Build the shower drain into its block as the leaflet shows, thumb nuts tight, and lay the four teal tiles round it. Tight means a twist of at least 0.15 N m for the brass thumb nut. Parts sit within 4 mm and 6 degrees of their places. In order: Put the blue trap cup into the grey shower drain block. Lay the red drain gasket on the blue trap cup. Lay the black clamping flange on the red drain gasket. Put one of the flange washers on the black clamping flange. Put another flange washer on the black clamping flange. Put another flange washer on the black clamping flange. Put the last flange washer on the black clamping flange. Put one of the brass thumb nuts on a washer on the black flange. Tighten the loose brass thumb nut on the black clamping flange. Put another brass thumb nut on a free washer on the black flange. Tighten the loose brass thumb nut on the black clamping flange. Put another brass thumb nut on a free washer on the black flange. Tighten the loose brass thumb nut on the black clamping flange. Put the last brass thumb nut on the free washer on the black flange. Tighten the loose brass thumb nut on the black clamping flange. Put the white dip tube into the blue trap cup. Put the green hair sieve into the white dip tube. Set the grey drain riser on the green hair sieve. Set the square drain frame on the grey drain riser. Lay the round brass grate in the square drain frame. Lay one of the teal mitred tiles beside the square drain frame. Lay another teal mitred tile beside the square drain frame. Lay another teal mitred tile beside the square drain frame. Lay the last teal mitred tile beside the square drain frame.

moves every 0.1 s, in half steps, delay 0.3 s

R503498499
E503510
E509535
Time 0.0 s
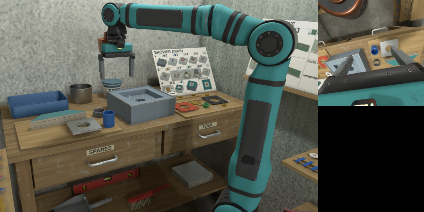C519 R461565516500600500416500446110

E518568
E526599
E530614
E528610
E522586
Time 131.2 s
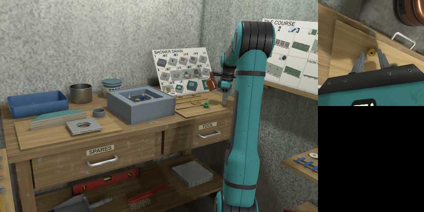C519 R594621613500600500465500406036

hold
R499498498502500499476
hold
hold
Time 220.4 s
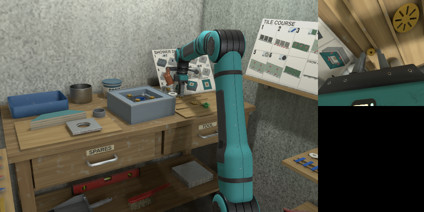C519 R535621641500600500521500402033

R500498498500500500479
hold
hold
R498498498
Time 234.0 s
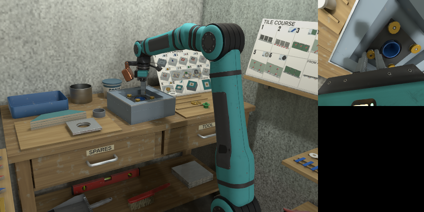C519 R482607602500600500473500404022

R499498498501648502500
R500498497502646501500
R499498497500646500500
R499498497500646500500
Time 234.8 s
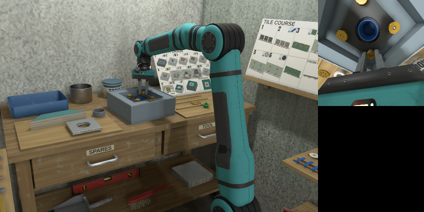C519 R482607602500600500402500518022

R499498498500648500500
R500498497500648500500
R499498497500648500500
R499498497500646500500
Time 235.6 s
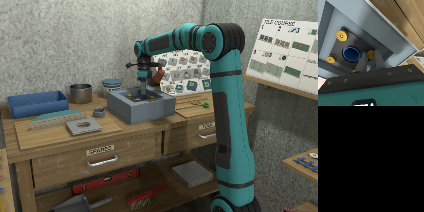C519 R482607602500600500528500596022

hold
hold
hold
hold
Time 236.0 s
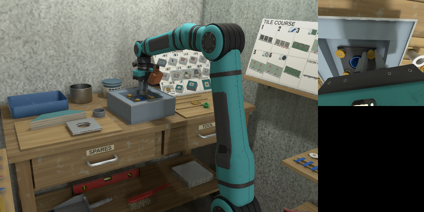C519 R482607602500600500566500575022

R499498499500500500515
R499498499500500500509
R500498497500492500500
R503496497500456500500
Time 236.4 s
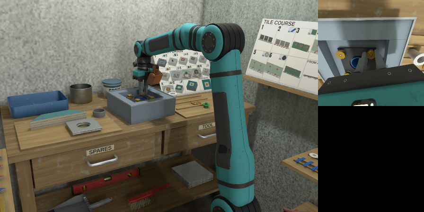C519 R482607602500600500567500574036

R503496497500414500500
R502496499500378500500
R499498498500362500500
R499498498500356500500
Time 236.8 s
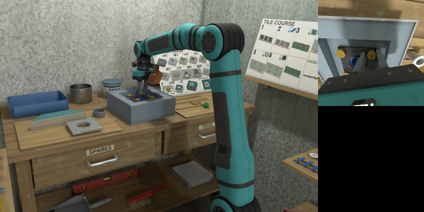C519 R482607601500600500554500584031

R500498498500354500500
R502498498502354500500
R502498498502354500500
R501498498502354501500
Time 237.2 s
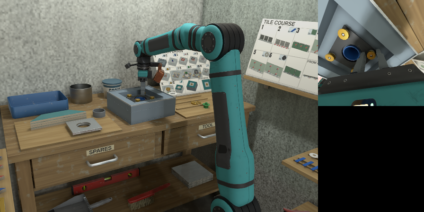C519 R482607602500600500482500598031

R501496498500354500500
R501496499500354500500
R502496499500354500500
R501498497500354500500
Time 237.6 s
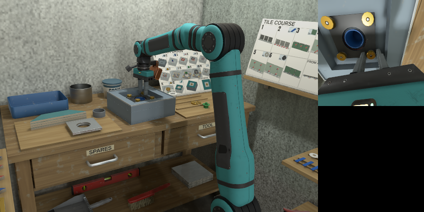C519 R482607602500600500418500557031

R502498498500352500500
R500498498500352500500
R500498498500352500500
R501498498500354500500
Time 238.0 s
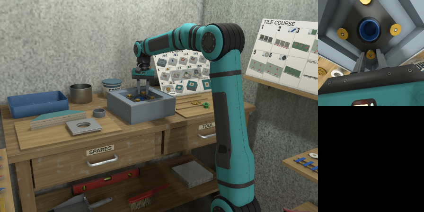C519 R482607602500600500400500492031

R501498498500354500500
R501496499500354500500
R502496499500354500500
R502496499498354501500
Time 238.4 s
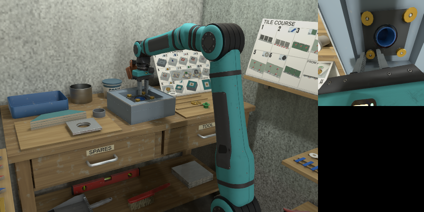C519 R482607601501600500436501423031

R502498500498354500500
R500498500500354500500
R500498498500354500500
R501498498500354500500
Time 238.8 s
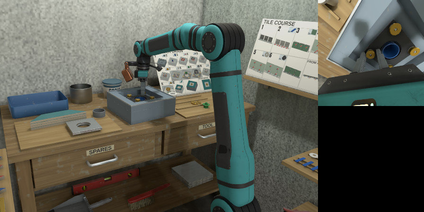C519 R482607601500600500508500400031

R501498498500354500500
R501498499500354500500
R502498499500360500500
R502496499500396500500
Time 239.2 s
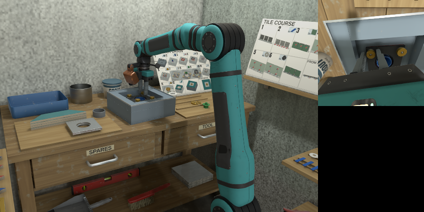C519 R482607601500600500576500435031

hold
hold
R500498498500492498482
hold
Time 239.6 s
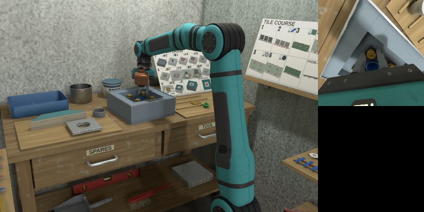C519 R482607602500600500600500502031

hold
R500498498500500500500
R500498498500508500500
R500498498500544500500
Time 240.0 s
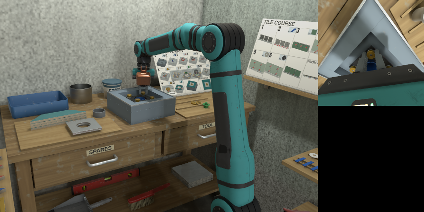C519 R482607602500600500600500505022

R500498498500586500500
R500498498500622500500
R500498498500638500500
R499498498500644500500
R499498498500646500500
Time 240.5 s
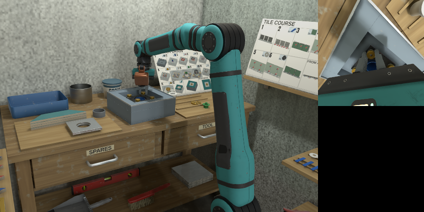C519 R482607602500600500598500480022

R499498498500646500500
R500498497500646500500
R499498497502646501500
R499498497502646501500
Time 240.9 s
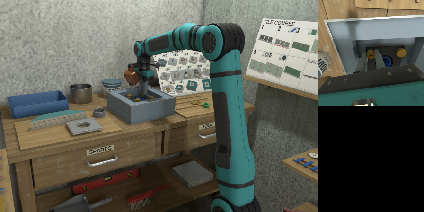C519 R482607602500600500564500424022

R500498498502646500500
R500498498500646500500
R499498498500646500500
R499498498500646500500
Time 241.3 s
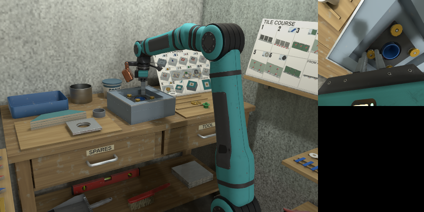C519 R482607602500600500482500402022

R500498497501648502500
R500498497502648501500
R499498497502648501500
R499498497500646500500
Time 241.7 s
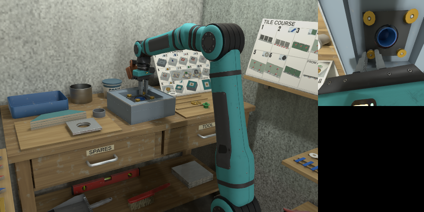C519 R482607602500600500418500443022

R498498498500646500500
R500498498500646500500
R499498496500646500500
R499498498500646500500
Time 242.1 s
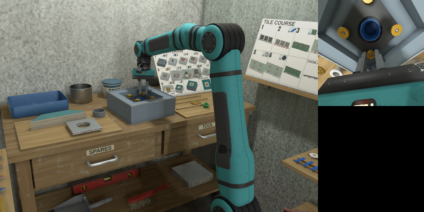C519 R482607602500600500402500518022

R499498498500646500500
R500498497500646500500
R499498497500648500500
R499498497500648500500
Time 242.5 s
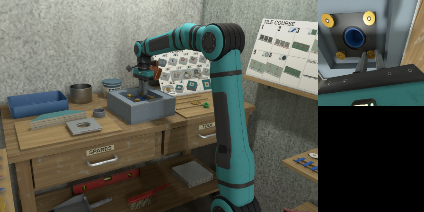C519 R482607602500600500435500576022

R498498498500648500500
R498498498500640500500
R499498498500602500500
R499498498500560500500
